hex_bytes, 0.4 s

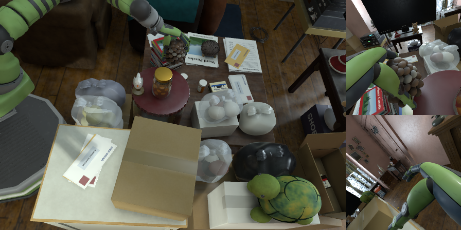R -385 675 37, 89 33 32, 35 -4 -94, 118, tips 15 -28 141, 23 110 144, 6 110 144. L 105 817 766, 21 96 -20, -94 14 -31, 89, tips 15 12 146, 23 -90 144, 6 -93 144. Camera 1157, 11 87 49, 99 -12 0

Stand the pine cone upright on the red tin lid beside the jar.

8008008008008008000008008008008008008008008008009289398D97E47F7850605800800800800800800800800800
